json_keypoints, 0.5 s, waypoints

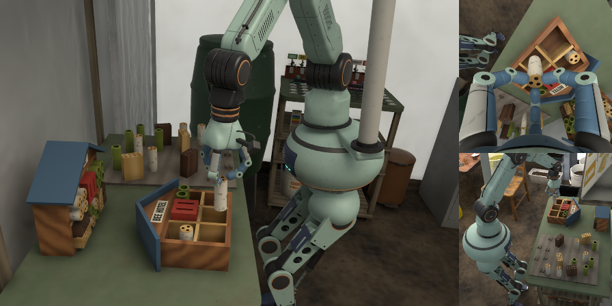R 337 397 176, 0 0 -100, 99 14 0, 23, tips 0 -20 132, 17 9 133, -17 9 133. Base. Camera 407 1110 581, -11 -90 -43, -99 9 7
{"arm": {"points": [337.7, 397.4, 296.2, 316.1, 393.8, 176.3, 358.7, 400.0, 176.2], "thumb": [0.0, -20.0, 132.2], "index": [16.8, 9.3, 132.5], "middle": [-16.9, 9.2, 133.0]}, "base": [0.0, 0.0, 0.000]}

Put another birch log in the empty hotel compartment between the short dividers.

{"arm": {"points": [334.3, 398.7, 259.1, 324.1, 395.0, 138.8, 352.0, 398.7, 139.6], "thumb": [0.0, -16.5, 130.3], "index": [11.8, 6.3, 129.5], "middle": [-12.0, 6.9, 130.4]}, "base": [-0.1, -0.1, 0.000]}
